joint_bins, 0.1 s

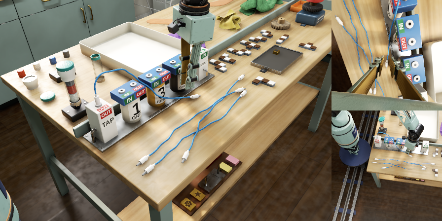R joints 19 41 100 3 43 -2, 757 -243 98, -5 6 -100, 34 94 4, 23. Torso joints 102. Camera 98 -810 641, 55 57 -61, 69 -72 -5

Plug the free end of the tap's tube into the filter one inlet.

127 131 126 126 127 130 33 128
